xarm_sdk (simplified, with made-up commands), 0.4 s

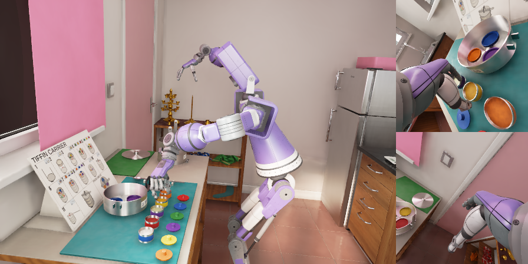R 464 -370 480, 0 0 -100, 100 0 0, 96, tips 15 -12 123, 21 106 124, 4 106 125, -13 107 122. L 433 473 68, -21 12 -97, -49 -87 0, 40, tips 15 -9 124, 14 -84 125, 6 -44 74, -10 -40 66. Base. Camera 197 1581 623, 9 -97 -24, -99 -10 6
right.set_servo_cartesian([463.8, -370.0, 479.9, 179.9, 0.0, 90.0])
right.set_gripper_position(850)
right.move_thumb(14.9, -12.0, 123.1)
right.move_index(21.1, 105.6, 124.2)
right.move_middle(3.9, 106.3, 125.3)
right.move_ring(-12.5, 106.7, 121.6)
left.set_servo_cartesian([432.7, 473.0, 68.3, 179.7, 14.1, -29.7])
left.set_gripper_position(350)
left.move_thumb(14.8, -9.2, 124.3)
left.move_index(14.4, -84.0, 125.1)
left.move_middle(6.2, -43.7, 74.2)
left.move_ring(-10.2, -40.4, 65.8)
base.move(0.0, 0.0, 0.0)

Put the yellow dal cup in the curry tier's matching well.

right.set_servo_cartesian([463.7, -370.0, 480.0, 179.9, 0.0, 90.0])
left.set_servo_cartesian([433.5, 471.3, 40.8, 180.2, 13.8, -29.6])
left.set_gripper_position(368)
left.move_thumb(14.8, -7.8, 124.3)
left.move_index(14.4, -86.0, 125.1)
left.move_middle(6.2, -43.7, 74.3)
left.move_ring(-10.2, -40.4, 65.9)
base.move(0.0, 0.2, 0.0)
